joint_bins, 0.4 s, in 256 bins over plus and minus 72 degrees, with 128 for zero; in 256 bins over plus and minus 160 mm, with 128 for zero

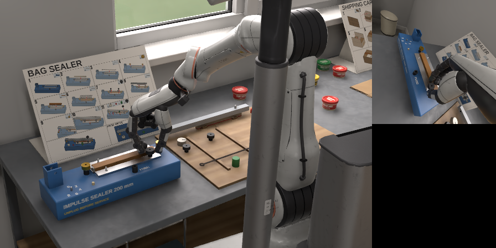R joints -3 -2 124 32 46 -91, 526 136 106, 1 -1 -100, 63 78 0, 25, tips 21 43 177, 34 90 179, 9 90 178, -14 57 93, -31 55 85. Torso joints 388. Base. Camera -729 631 887, 80 -39 -47, -43 -90 1

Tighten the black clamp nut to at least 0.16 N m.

131 151 100 102 184 60 47 128 128 128 128 128 128 128 128 128 128 128 128 128 128 128 128 128 128 128
